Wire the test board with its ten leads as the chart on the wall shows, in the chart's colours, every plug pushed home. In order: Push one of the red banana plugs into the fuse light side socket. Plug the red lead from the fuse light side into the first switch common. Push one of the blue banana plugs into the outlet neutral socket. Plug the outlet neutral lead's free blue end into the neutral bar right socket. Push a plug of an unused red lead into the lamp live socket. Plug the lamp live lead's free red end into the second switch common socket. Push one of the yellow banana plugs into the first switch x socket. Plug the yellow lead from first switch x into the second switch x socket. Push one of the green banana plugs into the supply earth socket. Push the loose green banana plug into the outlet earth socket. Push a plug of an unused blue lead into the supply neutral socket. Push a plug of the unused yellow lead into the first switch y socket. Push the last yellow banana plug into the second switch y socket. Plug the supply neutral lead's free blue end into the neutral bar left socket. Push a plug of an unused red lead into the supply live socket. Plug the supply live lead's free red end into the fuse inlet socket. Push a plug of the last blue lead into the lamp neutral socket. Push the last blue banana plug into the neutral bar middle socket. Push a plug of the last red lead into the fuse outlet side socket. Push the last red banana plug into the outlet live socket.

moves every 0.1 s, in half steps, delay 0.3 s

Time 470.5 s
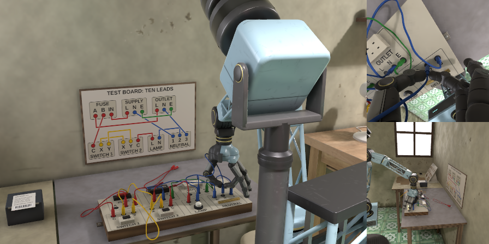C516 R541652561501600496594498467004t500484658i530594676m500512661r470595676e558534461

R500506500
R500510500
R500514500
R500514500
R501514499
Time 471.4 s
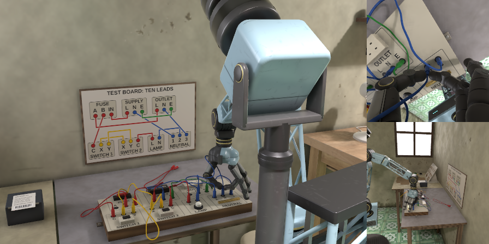C516 R541654561500600497594498467004t500484658i530594676m500512661r470595676e557535462

hold
R500506500
R500500500t500515491i500501500m500475484
Rt500510493i500508496m500482488r500507497
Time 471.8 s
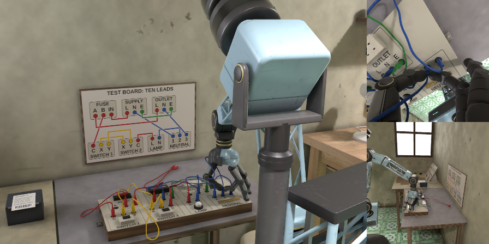C516 R541656561500600497594499467004t500484658i530594676m500512661r470595676e557535462

R500500500t500500498i500520489m500497495r500520489
Rt500494499i500519489m500508498r500522486
Rt500493499i500520486m500510499r500520486
Rt500492500i500513490m500510501r500512490
R500500500t500494501i500509493m500504501
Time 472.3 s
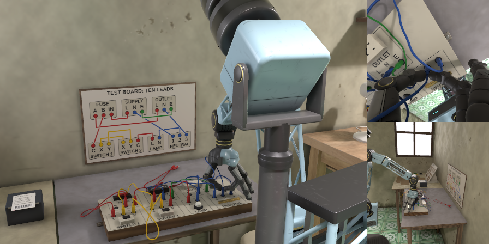C516 R541656561501600496594498467005t500484658i530608669m500512660r470609669e557535462

Rr500502498
Rt500497501r500505496
Rm500499500
Rr500503497
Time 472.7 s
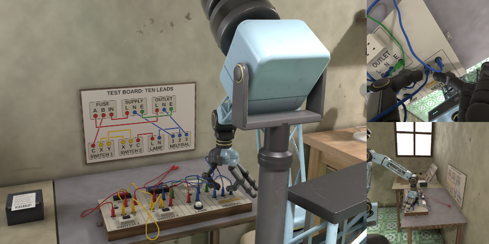C516 R541655561501600496594498467022t500476658i530625657m500521660r470620661e557535462

Rt500500501
Rt500501500
hold
R500498500t500498500m500503500
R501492499
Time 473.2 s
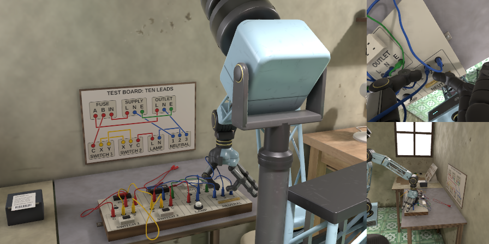C516 R541655561501600496594498467022t500475658i530625657m500520660r470625657e557535462

R500486497499500499500t500498500m500502500
R502480496499502496500
R503478494497500491500
R509476495496500490500
R513474493495500486500t500501499
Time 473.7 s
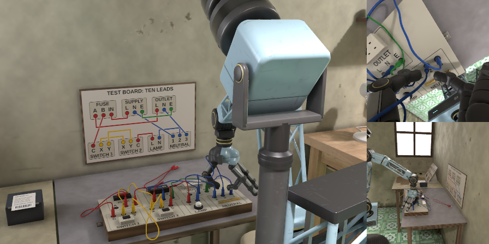C516 R541653561502600496594497466026t500474658i530625657m500523660r470625657e558534461

R520474492493500481500
R521474491492500480500t500501500
R523474492491500479500
R524474491492500477500t500501500
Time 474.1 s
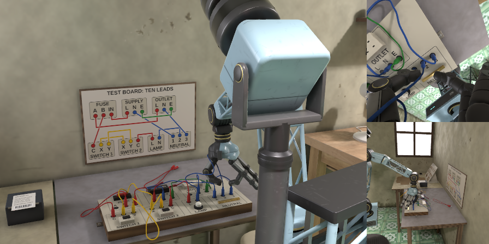C516 R543649560509599493594489466026t500474658i530625657m500523660r470625657e558534461

R527474491493500479500
R527476491492500480500t500502500
R527478491492500480500t500501500
R523480492493500481500
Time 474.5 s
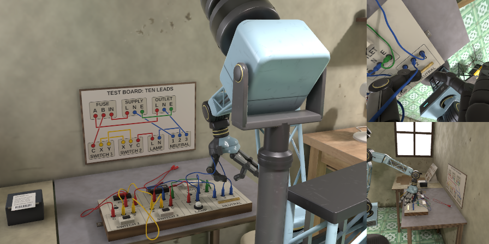C516 R548643558523597488591474467026t500474658i530625657m500523660r470625657e556535461

R519482493495500483500
R513488496
R506496497497500494500
hold
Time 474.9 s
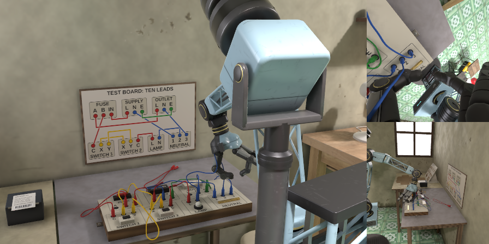C516 R553639556535592484587462469025t500475658i530625657m500523660r470625657e555535462

hold
hold
R504492499499500499500
R510484496497500494500
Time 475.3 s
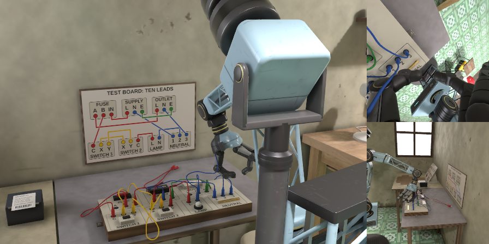C516 R555638555538591483585458469025t500475658i530625657m500523660r470625657e554535462

R514474495497500491500
R517470495497500489500
R519466493496500490500
R517464495496500490500
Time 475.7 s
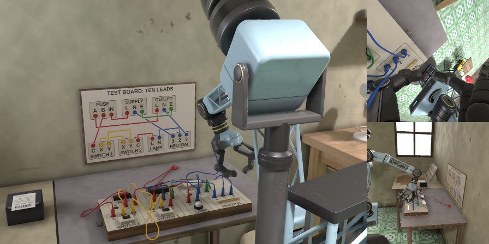C516 R556636555541590482584456470025t500475658i530625657m500523660r470625657e554535462

R514460495
R510458496
R509458497499500499500
R509458497
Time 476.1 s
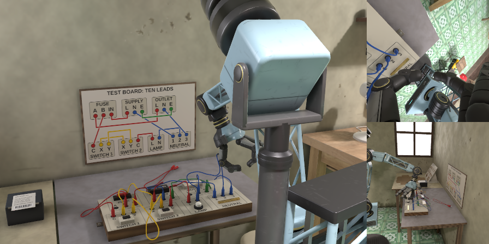C516 R560628553546586480581450471025t500475658i530625657m500523660r470625657e556535461

R507466499
R506472497
R503486500
R501494499
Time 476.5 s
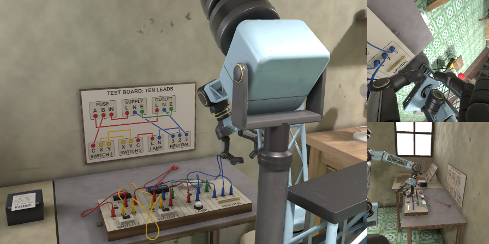C516 R561620553547586480581449471025t500475658i530625657m500523660r470625657e558534459

hold
R500500500
hold
R503492506500500503500
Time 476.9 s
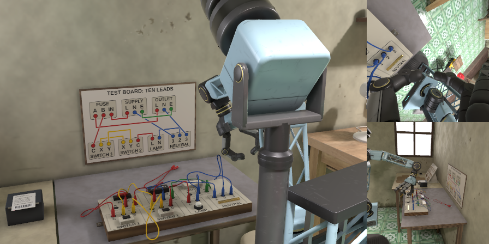C516 R562617552547586479581449471025t500475658i530625657m500523660r470625657e559534458

R507480516503500509500t500503498i500499501m500495498r500498502
R508466528507500513500t500501500i500499500m500499500r500500501
R506460541507498516500t500502499m500497499
R492464555508490517500t500506498i500498502m500491497r500497503
R468480571509482519500t500499500i500504497m500500501r500500499
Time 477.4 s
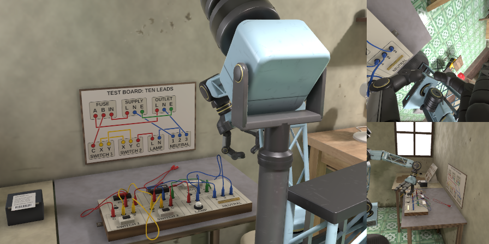C516 R563615554544588480583452471021t500476657i530624657m500521659r470624657e560534458

R447494581512478519500t500503499i500503498m500495499r500499501
R436502586514474517500t500498501i500504496m500505502r500503498
R433504589514474517500t500499501
R431504590512472519500
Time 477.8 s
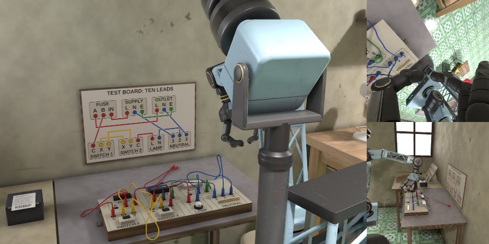C516 R561609564535593487589462474014t500479656i530621661m500516658r470622659e558534461

R428506590512474519500
R427506586512474519500
R423504579512472519500
R415506570511472517500
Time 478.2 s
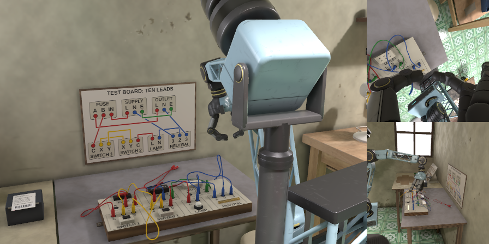C516 R548609582525597500596475488019t500478657i530624657m500520660r470624658e551537469

R409514559509470516500
R404524553509468516500
R405534551511466517500
R407540550509466519500
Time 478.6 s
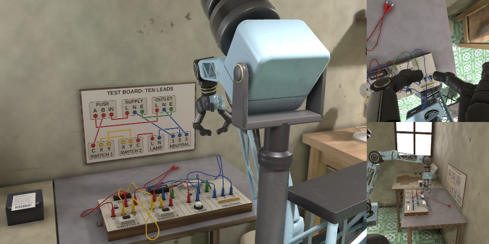C516 R532610599513599510599487505020t500478657i530625657m500521660r470624658e545540479

R407544547508464517500
R405546548507464519500
R407546547507464519500
R408546549505466520500
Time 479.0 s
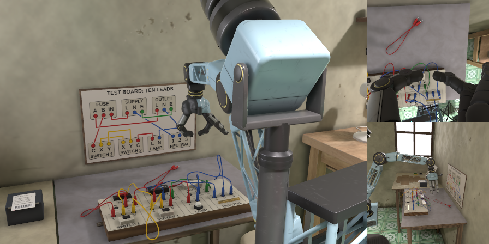C516 R513616610499599517596496526020t500477657i530625657m500521660r470624658e540544486

R407546547505466520500
R407548547502468520500
R408552546501470518500
R413558544501476516500
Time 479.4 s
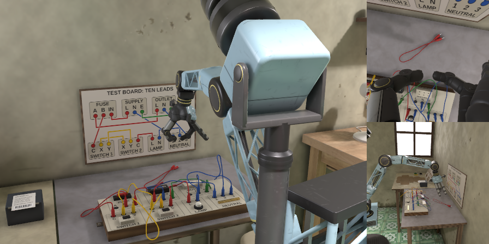C516 R495625620484597518587505549020t500477657i530625657m500521660r470624658e536549496

R423568538501482513500e473550559
R438574531500486511500e475546549
R458580520500490508500e482536536
R479582509
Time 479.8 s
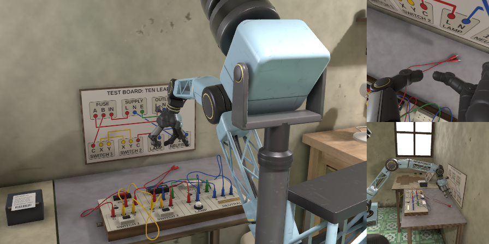C516 R476634629470594514574514566020t500477657i530625657m500521660r470624658e532559510

R493574501
R499562499
R500546500
R499534499
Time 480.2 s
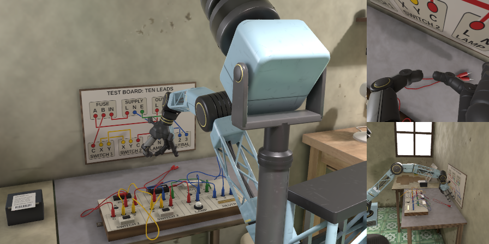C516 R467649634465593511568517571020t500477657i530625657m500521660r470624658e528567518

R499524499
R501518499
R501512499r500502499
Rr500501499
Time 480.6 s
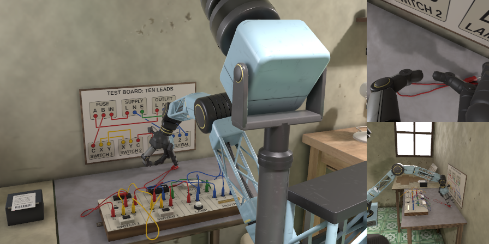C516 R467660634464593512568517571020t500477657i530625657m500521660r470624658e527568520

Rr500501499
Rr500499501
Rr500497502
hold
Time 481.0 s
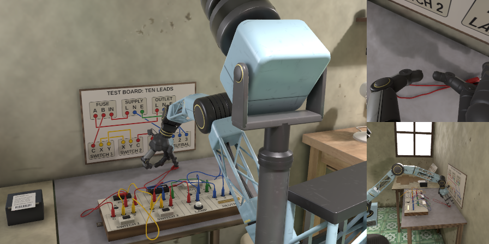C516 R467662634465593513569516571020t500477658i530625657m500521660r470626656e527568520

R497502497r500496503
R496502493
R492502486r500496504
R491502479r500495505
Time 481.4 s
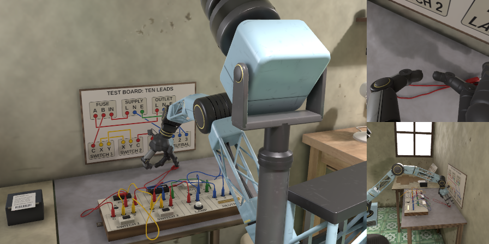C516 R467662634465593513569516571020t500477658i530625657m500521660r470627654e527569520

R488502473
R488502473
R488500473r500497503
R488498473r500501500
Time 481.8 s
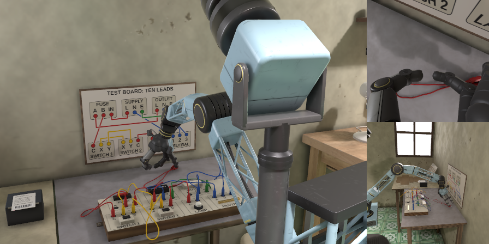C516 R466662632465593513568516571020t500477658i530625657m500521660r470626655e527567518

R488498473r500502498
R488500473
R488500473r500502498
R491498473r500505496
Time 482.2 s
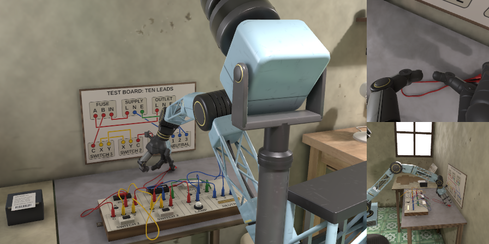C516 R464662626464593512568517571020t500477658i530625657m500521660r470623659e527564515

R492492480
R495484486r500502498
R497470494
R500458503
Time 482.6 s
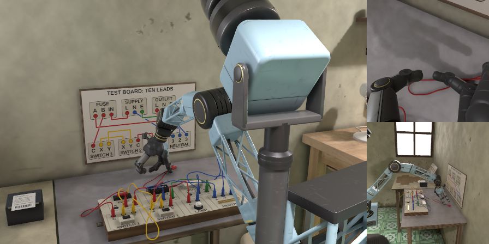C516 R461662621464593512568517571020t500477658i530625657m500521660r470622659e526562511

R503450509
R505450511
R504464507
R501482504
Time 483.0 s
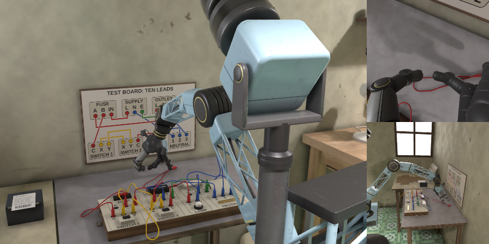C516 R460657619464593512568517571020t500477658i530625657m500521660r470624657e527560509

hold
hold
hold
hold
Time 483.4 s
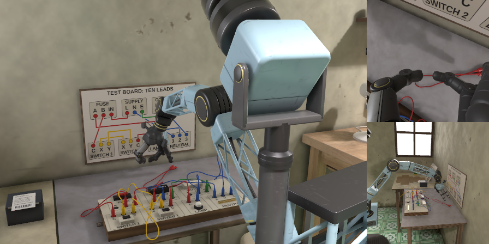C516 R461650621464593512568517571020t500477658i530625657m500521660r470624657e528560508

R515502507492498497500
R529504516483494494500
R547508530473490489500
R556508533468486486500
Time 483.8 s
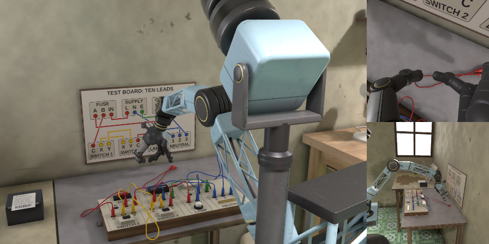C516 R461650621464593512568517571020t500477658i530625657m500521660r470624657e528560508

R563508537466484485500
R561510536466482485500
R553514530471484487500e516604598
R543520522476488489500
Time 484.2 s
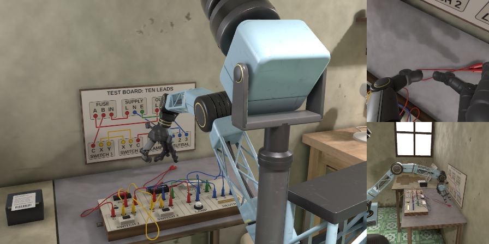C516 R469650625470595496565524572020t500477658i530625657m500521660r470624657e527569520

R529520513486492494500
R513520505492496497500
R500514500
hold
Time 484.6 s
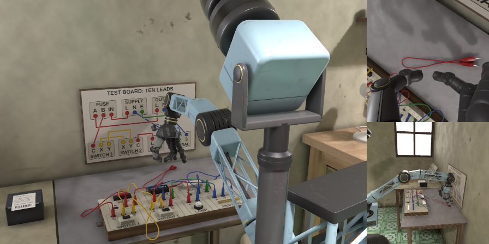C516 R480653630480595475561532573020t500477658i530625657m500521660r470624657e530587538

hold
hold
hold
R501506501
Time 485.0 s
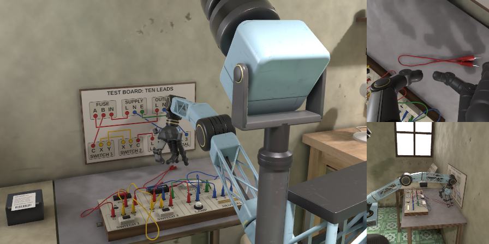C516 R481656631482594471560534572020t500477658i530625657m500521660r470624657e530592541

R501514501
R500520503
R499520501
R499516499
R500512494
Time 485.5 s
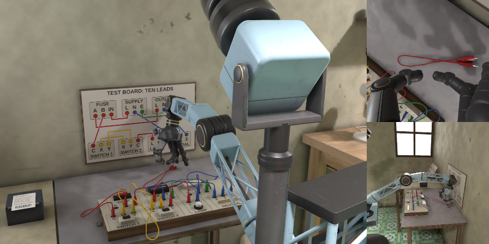C516 R482657631482594471560534572020t500477658i530625657m500521660r470624657e530592541

R500504489
R499500487
R499500484
R498500486
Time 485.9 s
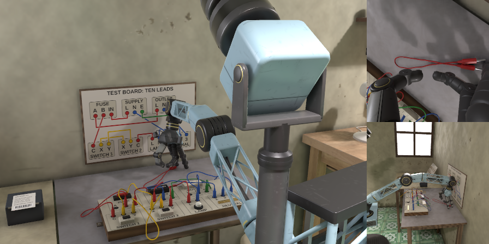C516 R481660631482594471560534572020t500477658i530625657m500521660r470624657e530592541

R498500486
R496500487
R496500487
R495498486i500499501
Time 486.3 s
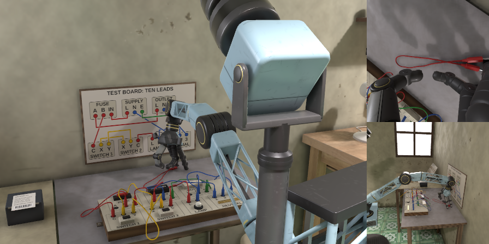C516 R481661628482594471560534573020t500477658i530625656m500521660r470624657e529588539

R493498484
R493500481
R491500479
R491500479
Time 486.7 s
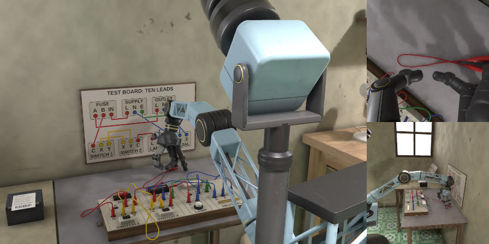C516 R480661625482594471560534573020t500477658i530625656m500521660r470624657e529585536

R489498477
R491500479
R489500477
R491500479
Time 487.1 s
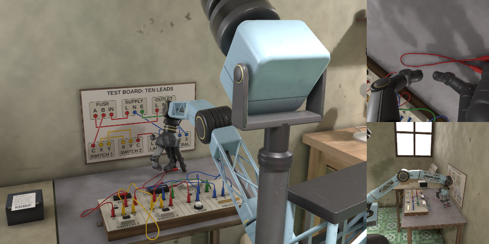C516 R478661621482594471560534573020t500477658i530625656m500521660r470624657e529582533

R491500479
R491498479
R491498479
R491496481
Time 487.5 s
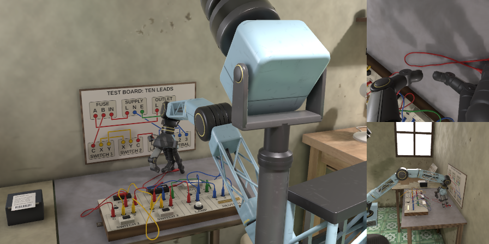C516 R476661617482594471560534573020t500477658i530625656m500521660r470624657e528578529

R495494489
R499486499
R503472503
R501464504
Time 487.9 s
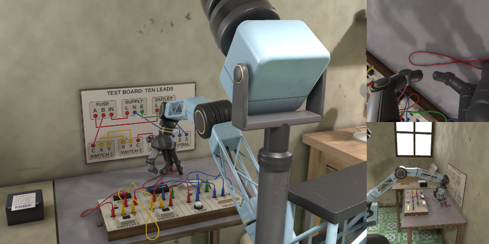C516 R475660613482594471560534573020t500477658i530625657m500521660r470624657e528575527

R501460501
R501462501
R500474500
hold
